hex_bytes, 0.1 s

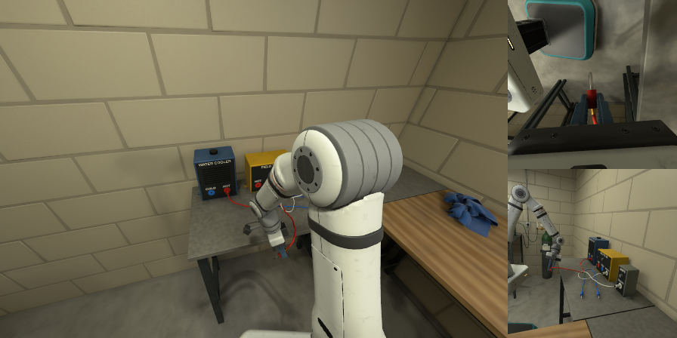R 108 603 362, 36 92 -18, -9 22 97, 14. Base. Camera 1488, 0 54 84, 100 0 0

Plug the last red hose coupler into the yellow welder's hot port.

7FB8A772E81F8EE903FF9800800800
